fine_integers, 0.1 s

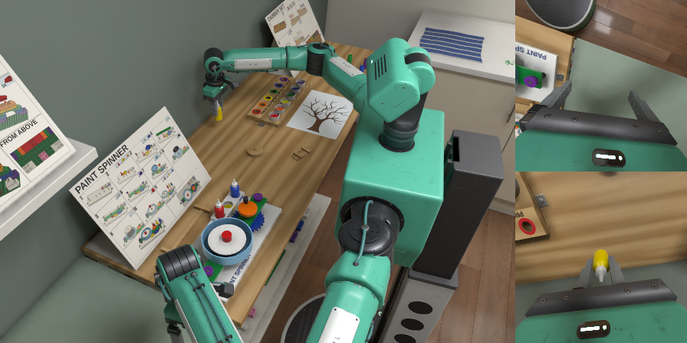R 684 -418 103, 0 0 -100, 15 99 0, 28. L 414 413 137, 0 0 -100, 0 100 0, 110. Base. Camera 117 827 1050, 23 -69 -68, -95 -31 0
68440,-41770,10260,2335,31281,6,2813,41446,41286,13684,-11,-31398,-43,11000,0,0,0

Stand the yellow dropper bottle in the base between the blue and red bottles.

67406,-39498,14771,2330,31313,-1,2230,41461,41309,13667,-10,-31400,-50,11000,-3,6,2
